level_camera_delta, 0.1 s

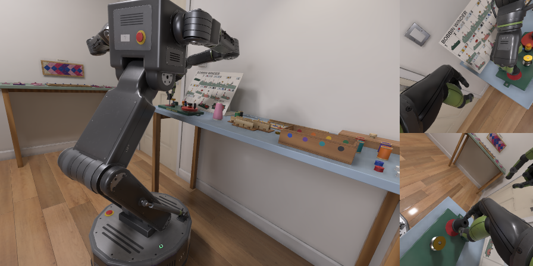R -187 111 1224, 0 100 -1, -83 0 56, 11, tips 16 28 125, 16 63 126, 6 45 62, -10 43 56, -22 42 51. L -279 -10 1351, 0 100 0, -93 1 -35, 9, tips 15 -30 125, 15 -64 126, 6 -43 74, -10 -40 66, -22 -39 59. Base. Camera 1005, 3 28 96, 100 -9 0

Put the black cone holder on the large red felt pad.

R501505499500500500489t502514497i502486496m500500500r500500500l501499501 L500500500500500500499t500500500i501500500m500500500r500500500l500500500 B500500500
